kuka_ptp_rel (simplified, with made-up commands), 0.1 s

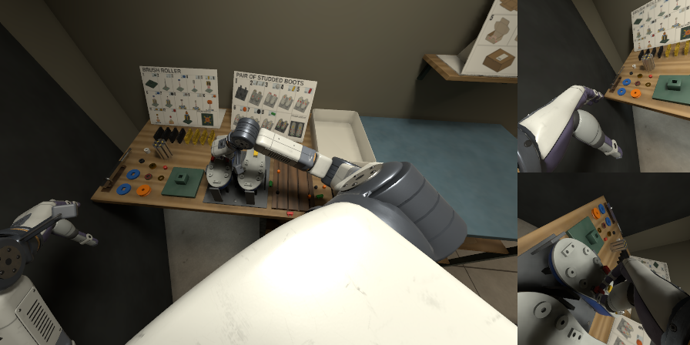R joints 20 41 -26 115 34 -72 -16, 540 -237 138, 25 -30 -92, 69 72 -4, 1, tips 15 36 124, 16 58 126, 6 45 65, -10 42 58, -22 42 52. L joints 19 18 -10 135 12 -102 28, 497 197 253, 18 -9 -98, -98 -8 -18, 96, tips 15 12 123, 21 -106 124, 4 -106 125, -13 -107 122, -28 -104 102. Torso joints 819. Base. Head -40 54. Camera 106 -46 672, 45 -37 -81, -64 -77 0

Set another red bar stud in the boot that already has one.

R: GRIP(0.0)
R: SET_thumb({thumb_x 0.0, thumb_y -3.5, thumb_z 1.0})
R: SET_index({index_x -0.5, index_y 3.5, index_z 1.0})
